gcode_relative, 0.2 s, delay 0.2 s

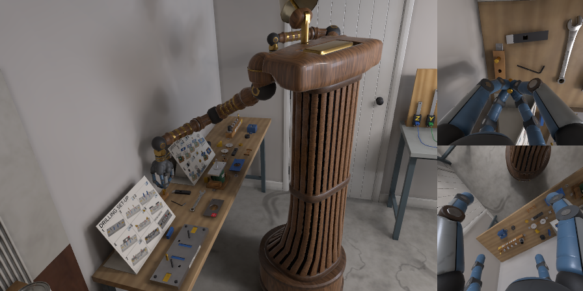R 498 -231 531, 0 0 -100, 71 71 -1, 195, tips 0 -110 179, 109 0 179, 0 109 179, -109 0 179. L 446 725 129, 5 4 -100, -17 -98 -4, 6, tips 0 12 178, 13 0 179, 0 -14 178, -13 0 178. Base. Camera -1095 1319 1195, 74 -49 -46, -58 -81 -8

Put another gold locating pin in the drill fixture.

T1 G91 G1 X-0.2 Y0.6 Z0.2
T2 G91 G1 X-46.5 Y2.9 Z-2.0 A0.4 B0.2 C1.7 S0.0
